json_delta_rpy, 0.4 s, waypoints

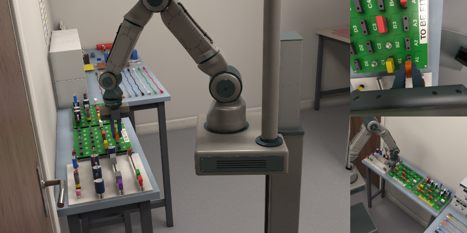R 481 -34 74, 1 0 -100, -95 -32 -1, 12. Base. Camera 104 1454 725, 9 -93 -36, -100 -7 -6

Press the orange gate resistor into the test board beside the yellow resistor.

{"arm": {"position": {"x": -1.9, "y": -0.6, "z": -12.2}, "grip": 0.00}, "base": {"forward": -0.1, "left": 0.0, "turn_left": 0.0}}
